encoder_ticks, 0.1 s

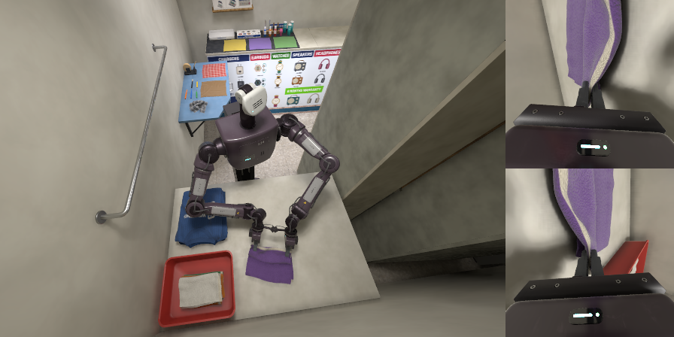R joints 38 37 -83 102 36 -88 -17, 522 -170 57, 61 -39 -69, 58 -37 72, 5. L joints 84 20 -124 83 -11 -23 22, 621 -14 57, 60 -39 -69, -58 38 -72, 5. Torso joints 771. Base. Camera 671 -229 1212, -48 19 -85, 40 92 -2
2485,2467,1099,3212,2454,1051,1856,5,3004,2274,634,2988,1919,1786,2294,5,771,0,0,2048

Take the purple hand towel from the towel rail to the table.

2501,2457,1040,3207,2469,1043,1892,0,2990,2292,618,3011,1949,1767,2275,0,771,0,0,2048
